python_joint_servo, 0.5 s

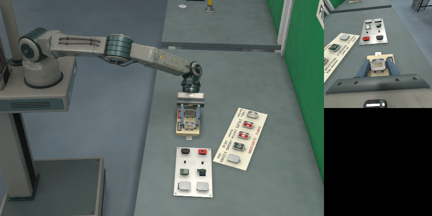R joints 30 77 48 71 -103 95 -45, 665 -238 37, -10 -82 -56, -99 11 0, 48. Torso joints 525. Camera 493 -1566 1101, 4 80 -60, 100 -5 0
arm.servo_j([0.525, 1.345, 0.843, 1.237, -1.806, 1.649, -0.784])
arm.gripper.move(0.048)
torso.move(0.525)

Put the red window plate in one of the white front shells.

arm.servo_j([0.550, 1.312, 0.865, 1.277, -1.818, 1.650, -0.806])
